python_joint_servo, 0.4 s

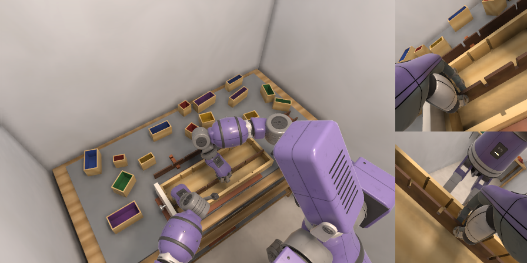R joints 116 9 -96 64 121 -107 -125, 464 -17 80, -3 -1 -100, -100 -5 3, 1, tips 17 42 123, 21 59 123, 4 55 122, -10 40 67. L joints 115 61 -97 127 49 -66 67, 489 171 79, -1 0 -100, -99 15 1, 1, tips 17 -42 122, 22 -58 123, 4 -59 123, -10 -40 66. Torso joints 388. Base. Camera 168 401 1104, 42 -40 -81, -68 -73 0
right.servo_j([2.028, 0.158, -1.677, 1.117, 2.105, -1.859, -2.185])
right.gripper.move(0.001)
right.move_thumb(0.017, 0.042, 0.123)
right.move_index(0.021, 0.059, 0.123)
right.move_middle(0.004, 0.055, 0.122)
right.move_ring(-0.010, 0.040, 0.067)
left.servo_j([2.015, 1.062, -1.684, 2.214, 0.853, -1.154, 1.176])
left.gripper.move(0.001)
left.move_thumb(0.017, -0.042, 0.122)
left.move_index(0.022, -0.058, 0.123)
left.move_middle(0.004, -0.059, 0.123)
left.move_ring(-0.010, -0.040, 0.066)
torso.move(0.388)
base.move(0.000, 0.000, 0.000)

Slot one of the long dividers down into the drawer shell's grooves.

right.servo_j([2.010, 0.155, -1.681, 1.110, 2.090, -1.848, -2.195])
right.gripper.move(0.000)
right.move_thumb(0.018, 0.055, 0.117)
right.move_index(0.021, 0.052, 0.121)
right.move_middle(0.004, 0.051, 0.119)
right.move_ring(-0.010, 0.040, 0.066)
left.servo_j([1.987, 1.058, -1.692, 2.207, 0.819, -1.140, 1.189])
left.gripper.move(0.000)
left.move_thumb(0.019, -0.056, 0.117)
left.move_index(0.021, -0.051, 0.120)
left.move_middle(0.004, -0.053, 0.120)
